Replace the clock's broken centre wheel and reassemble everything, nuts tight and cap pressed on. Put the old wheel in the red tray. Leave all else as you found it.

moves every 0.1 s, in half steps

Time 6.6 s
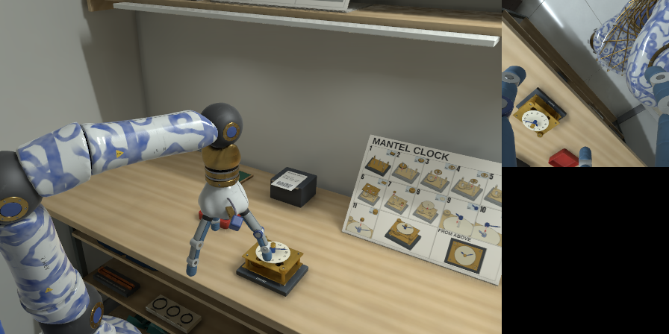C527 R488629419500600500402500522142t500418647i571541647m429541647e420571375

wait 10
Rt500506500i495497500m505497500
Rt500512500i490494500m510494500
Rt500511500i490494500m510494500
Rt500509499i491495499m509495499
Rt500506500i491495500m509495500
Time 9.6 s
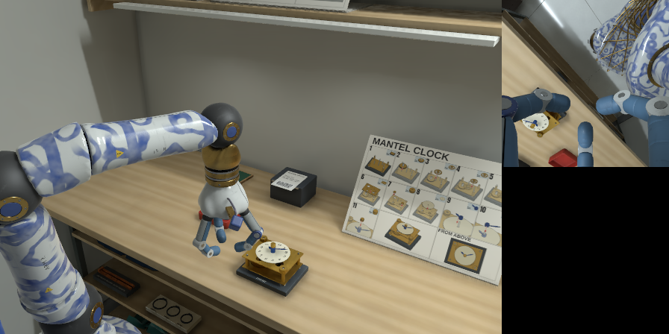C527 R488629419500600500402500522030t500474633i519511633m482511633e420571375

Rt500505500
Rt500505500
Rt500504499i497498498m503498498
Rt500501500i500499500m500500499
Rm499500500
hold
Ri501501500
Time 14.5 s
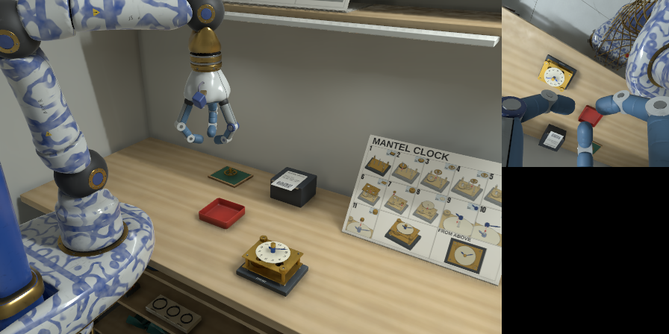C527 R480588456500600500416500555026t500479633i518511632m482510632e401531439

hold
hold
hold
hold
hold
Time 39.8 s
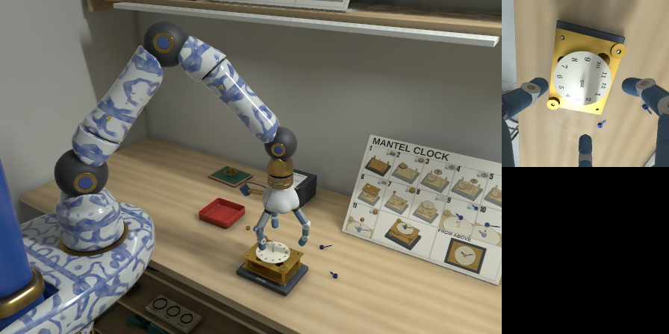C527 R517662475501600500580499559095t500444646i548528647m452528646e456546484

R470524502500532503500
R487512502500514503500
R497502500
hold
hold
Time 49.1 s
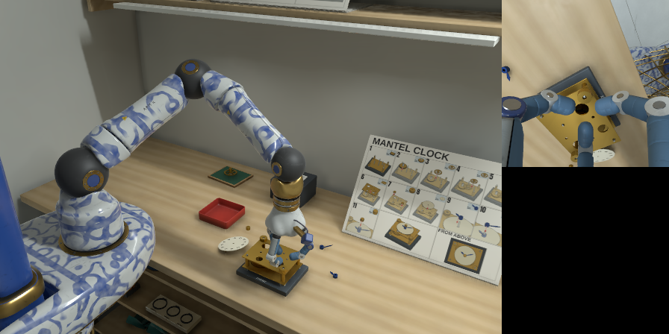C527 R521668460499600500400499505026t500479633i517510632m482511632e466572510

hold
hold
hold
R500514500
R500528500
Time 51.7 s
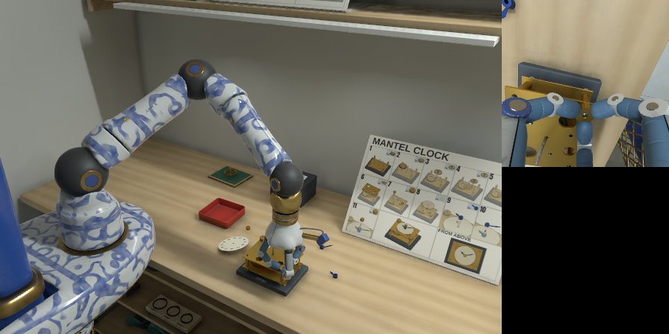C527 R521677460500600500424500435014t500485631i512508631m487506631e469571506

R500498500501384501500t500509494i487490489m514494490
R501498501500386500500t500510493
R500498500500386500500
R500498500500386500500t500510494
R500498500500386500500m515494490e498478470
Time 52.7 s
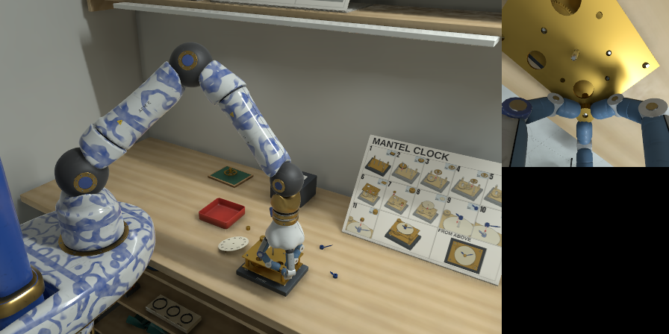C527 R521677460500600500598500482013t500485631i512508631m487506631e468558488

R500498500500388500500t500509494i488489489m515495490
R500498500500386500500e498486467
R500498500501388501500
R500498500499388501500i489490489m514496490
R500498500499386501500
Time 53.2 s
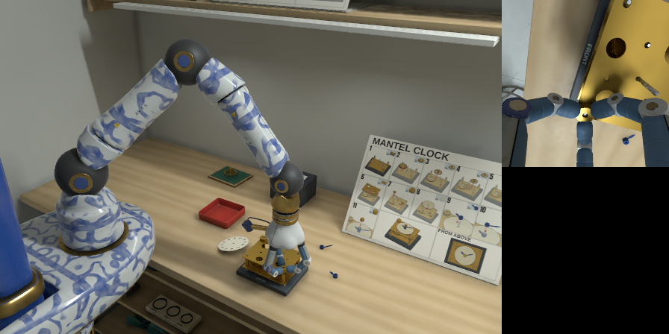C527 R521676460500600499563500578014t500485631i512508631m487507631e468554478

R500498500500384500500
R500498500501388501500
R500498500500386500500
R500498500500386500500i488489489
R500498500500386500500
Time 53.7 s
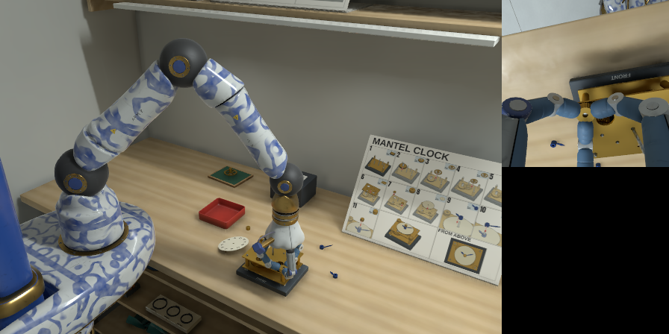C527 R521676460500600500462500593014t500485631i513508631m488507631e467552467

R500498500499386501500e498500470
R500498500499394501500
R500498500500434500500
hold
hold
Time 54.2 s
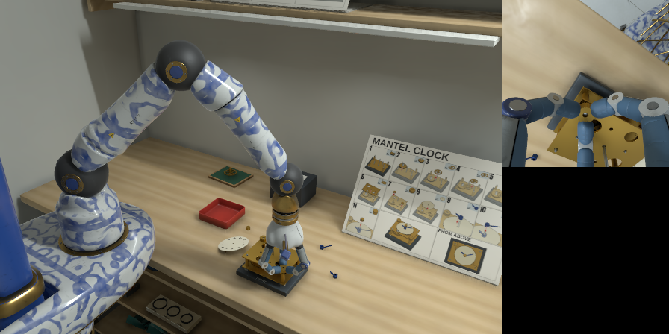C527 R520676460500600500415500553014t500485631i513508631m488507631e467552461

hold
Rt500505497i493494495m507497495
R501498499500504500500t500499500i499500500m501500500
R501500499500510500500i501500500m499500500
R500500500500520500500t500498500i501501500m499501500
R500500500500556500500t500498499i502500499m498501499
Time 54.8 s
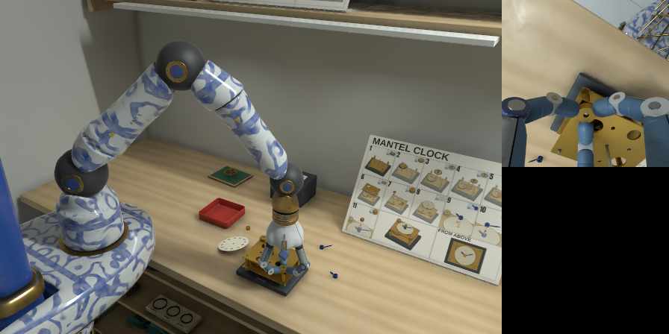C527 R521676460500600500418500558017t500484632i514509632m486508632e467552462

R500500500500596500500t500497500i502501500
R500500503500614500500i502501499m498500499
R500500500500616500500i501501500m498500500
R500500500501616499500m498501501e503506542
R500498500501616499500t500499501i501500501
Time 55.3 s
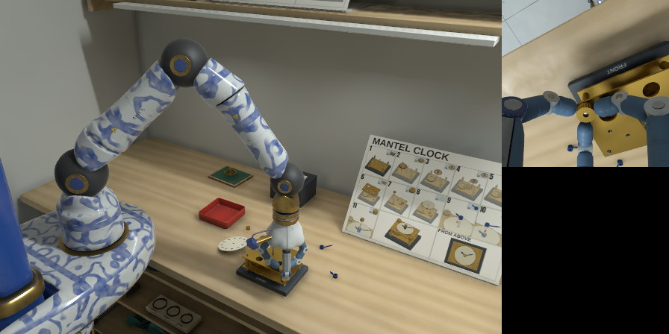C527 R521676460500600500508500600022t500481632i517510631m484509631e468553471

R500498500500616500500m499501502
R499500499500616500500
R500500500500618500500i500501501
R500500500500616500500
R500500500500616500500
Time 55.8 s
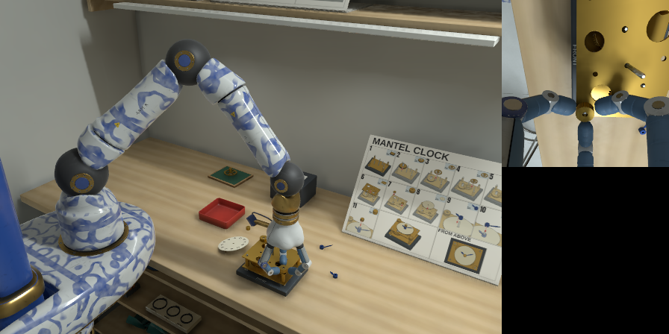C527 R521676460500600500592500539024t500480632i517510633m483510633e468555481

R500500500500614500500
R500500500500616500500e500518545
R499500501499616499500
R499500501499616499500
R499500499501614499500
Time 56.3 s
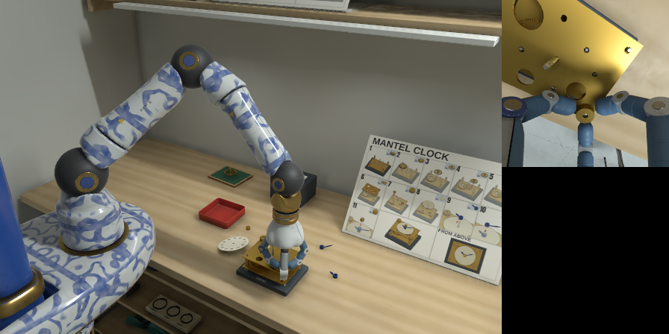C527 R521676460500600500577500436025t500480632i517511633m483510633e468560492

R499500499501616499500
R500500500500616500500
R500500500500618500500e502532541
R500500500499618499500
R500500500499616499500
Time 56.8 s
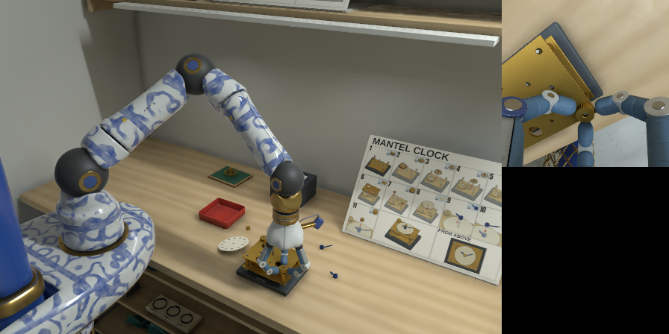C527 R521676460500600500479500402025t500480632i517511633m483510633e468567502

R500500500500616500500
R500500500500614500500
R500500500500616500500
R500500500499618499500e500530528
R500500500499608499500
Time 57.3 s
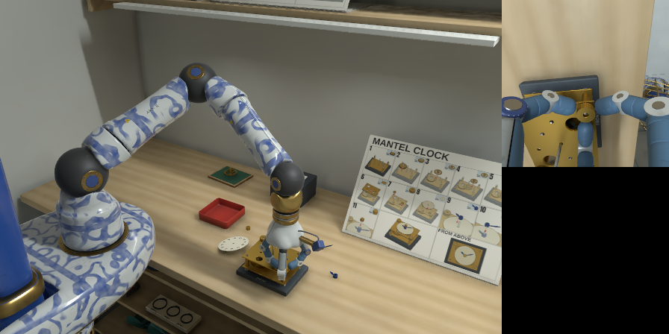C527 R521676460500600500403500474025t500480632i517511633m483510633e469575509

R499500501500568500500
hold
hold
hold
R500500500500498500500t500505500i496497500m505497500
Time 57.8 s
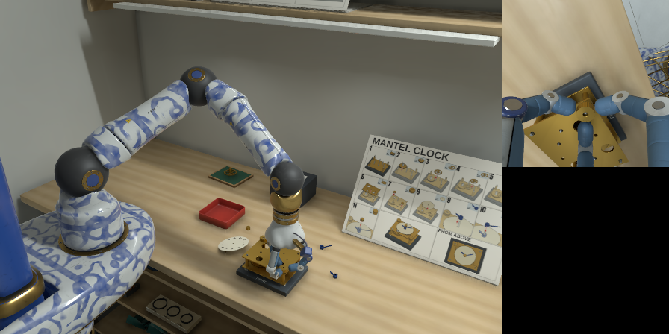C527 R521676460500600500400500504025t500480632i517511633m483510633e469576511

R501500499500496500500
R500498500500492500500t500505500i495497500
R500498500500480500500t500502498i496498497m504498497
R500500500500442500500t500506495i490494492m510494492e499490493
R500500500500404500500t500510492i485491487m515491487
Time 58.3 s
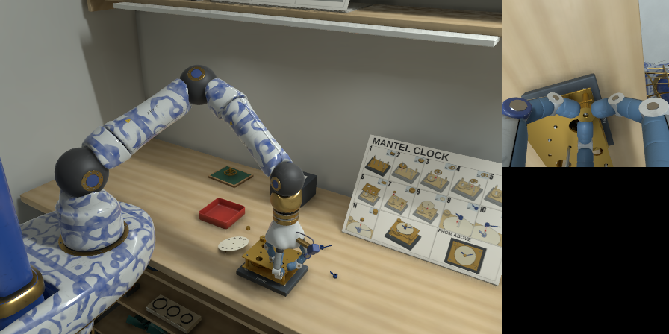C527 R521677460500600500404500472014t500485631i513508632m487507631e469575510

R500498500500386500500t500510493
R500498500500384500500i486490489e498472476
R500496500500384500500
R500496500500384500500m514493489
R500498500501384501500t500509494m514493490
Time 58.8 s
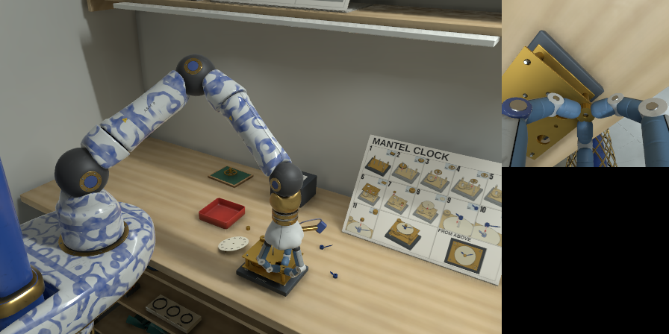C527 R520677460500600500479500402013t500485631i513508632m488507631e468567502

R500498500500384503500e500476472
R501498501500382500500i487491490
R501498501500382500500t500508495m513494491
R501498501500384500500i488491491
R501498501501386501500m512494491e498480467
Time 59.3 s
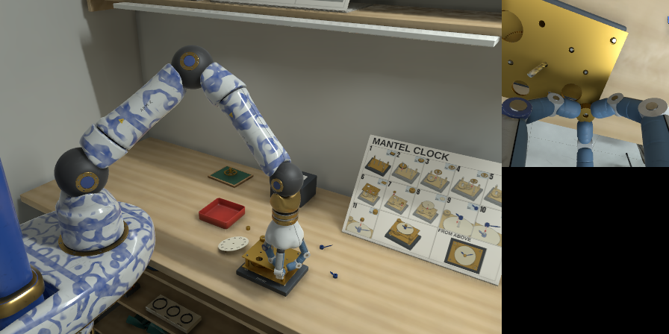C527 R521676460500600500578500437013t500485631i513508632m487507632e468560493

R501498501501384501500i489492491
R501498501500382500500
R500498500500382500500t500507495i490492492m512495492
R500498500499382501500
R501498501499384501500
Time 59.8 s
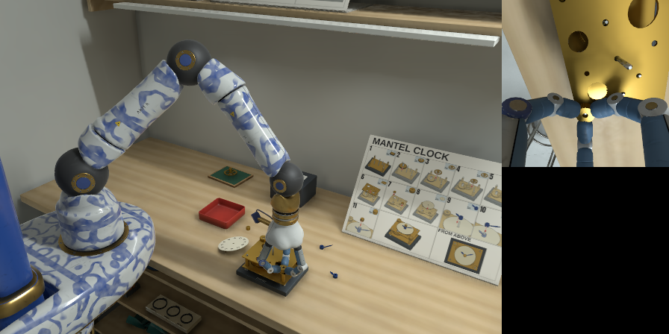C527 R521676460500600500592500540013t500485631i513508632m487506632e468555483

R500498500501384501500
R500498500501384501500
R500498500499382501500e497492469
R500498500500384500500
R500498500500384500500
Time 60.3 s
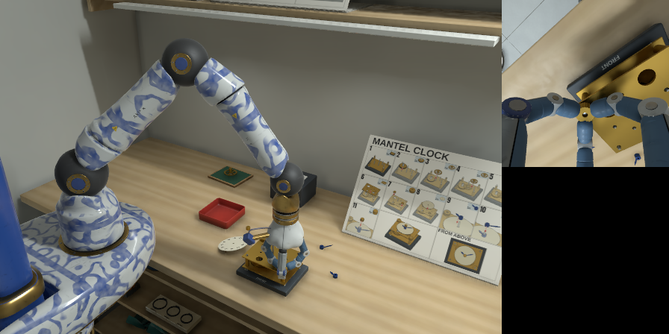C527 R521676460500600500506500600013t500485631i513507632m488507632e468553472

R500498500500384500500
R500498500499384501500
R500498500499382501500
R501498499500392500500
R501498499500434500500e500498483
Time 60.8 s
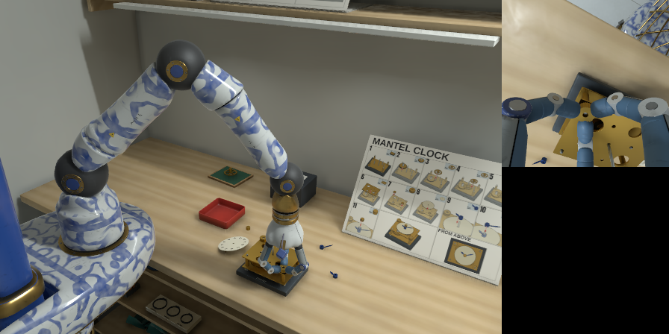C527 R520676460500600500418500557013t500485631i513508632m488507632e467552462

R501498499500476500500
hold
hold
R500498500500504500500t500505497i492494494m508496495
R500500500500508500500t500502499i497498498m503498498
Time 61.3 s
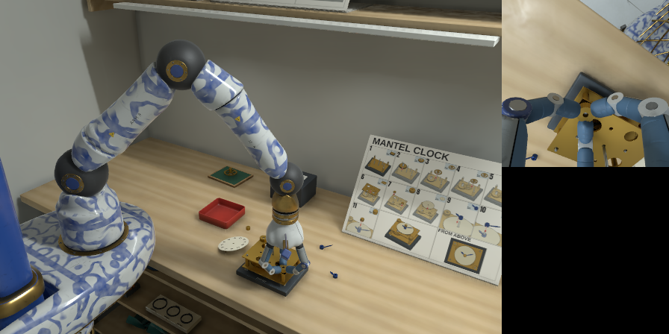C527 R521676460500600500416500553013t500485631i513508632m488507632e467552462

R501500499500512500500t500499500i500501500m499500500
R501498499500520500500i501501500m499501500
R500500500500556500500t500498500i501501500m499501500
R499500501501596499500t500497500i502501500m498501500
R500500500501616499500t500496500i502501499m497500499
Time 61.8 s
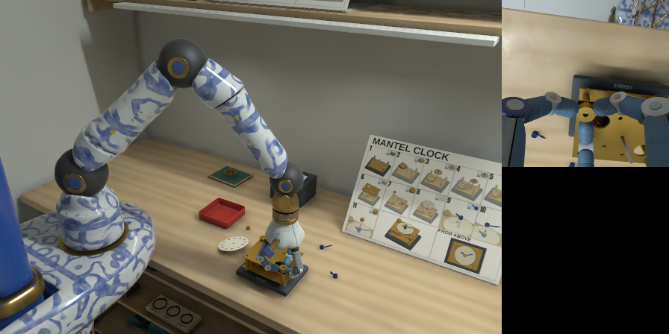C527 R521676460501600500454500589020t500482631i516509633m485509632e467552465

R500500500500616500500t500498500m497501500
R500500500500616500500e502508544
R500500500500616500500t500499501
R500498500500618500500i501500501
R500498500501616499500
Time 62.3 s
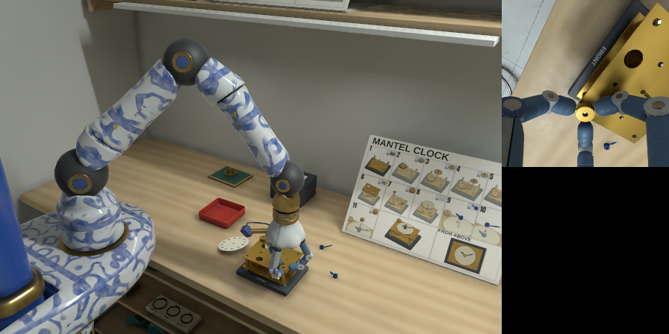C527 R521676460500600500558500581024t500480632i517510632m483510632e468553476

R500500500501616499500m499501500
R497500500500616500500
R500500500500618500500e503516548
R500500500500618500500
R500500500500614500500
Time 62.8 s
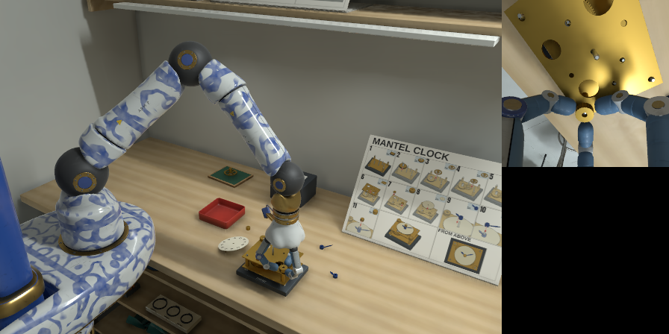C527 R521676460500600500599500485025t500480632i518510633m482511632e468557487

R500500500500614500500
R500500500499614499500
R500500500499616499500
R497500500501616499500
R499500499501616499500e502528538
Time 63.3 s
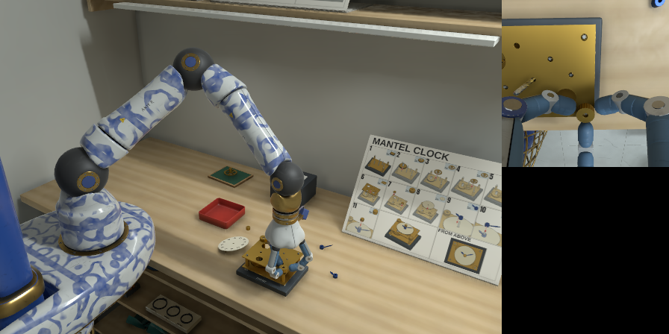C527 R521676460500600501533500406025t500480632i518510633m482511632e468562496

R500500500500618500500
R501500501500616500500
R500500500499618499500
R499500499499616499500
R500500500500616500500
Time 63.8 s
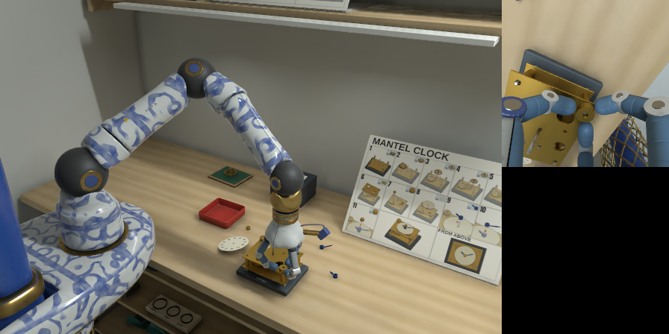C527 R521676460500600500431500428025t500480632i518510633m482511632e468570505

R500500500500616500500e500532528
R500500500500616500500
R499500501500608500500
R500500500500568500500
hold
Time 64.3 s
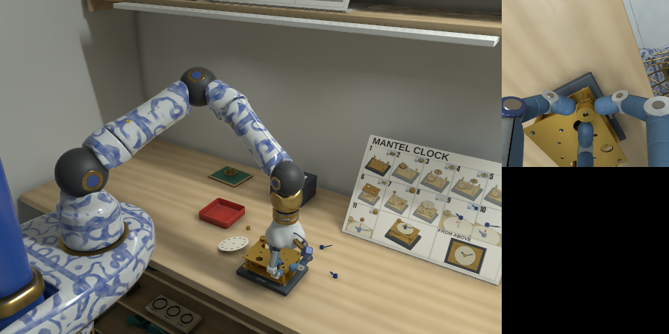C527 R521676460500600500400500504025t500480632i518510633m482511632e469577511

hold
hold
Rt500505500i495498500m504497500
R500498500500496500500
R499498499500490500500t500505500i495498499
R499500499500480500500t500500499i498499498m501499499
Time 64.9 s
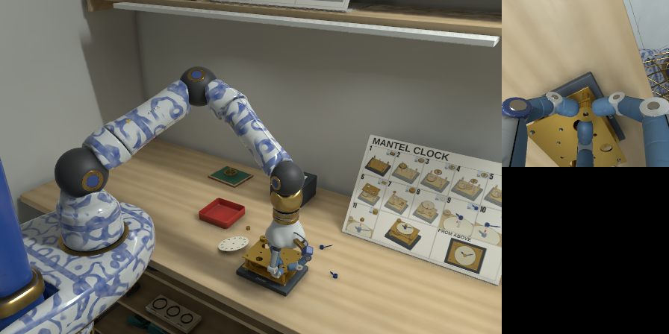C527 R521676460500600500400500501017t500484633i514508633m486508632e469576510

R500500500500444500500t500503497i494496495m505497496e500492494
R500500500500406500500t500506495i490494492m510495493
R500500500500388500500t500508495i488492491m512494492
R500498500500384500500t500508495i488492491m512494492
R500498500500384500500t500510494i486491489m513493490e497474477
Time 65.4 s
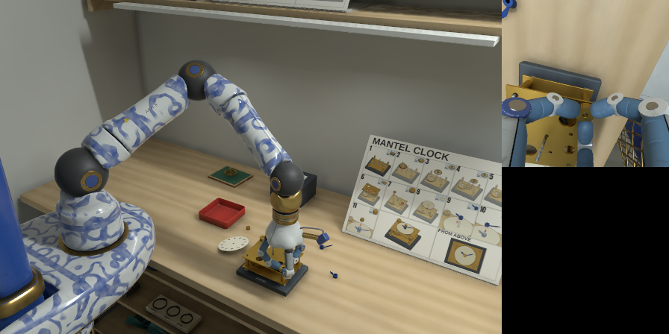C527 R521676460500600500424500435014t500485631i513508631m487507631e469571506

R500498500500384500500m514492490
R501498501500384500500
R501498501500384500500i485491488
R501498501500384500500
R501498501499384501500e500478469
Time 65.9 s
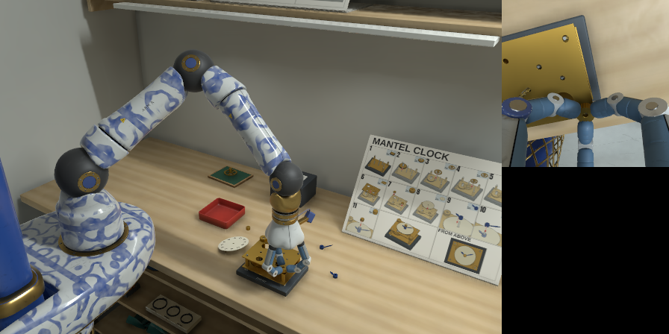C527 R521676460500600500534500406013t500485631i513507632m488507631e468563497

R501498501499384501500
R500498500501384501500i486491489m513492490
R500498500501384501500
R501500501500382500500e500482466
R501500501500384500500t500509494i487492490m512493490
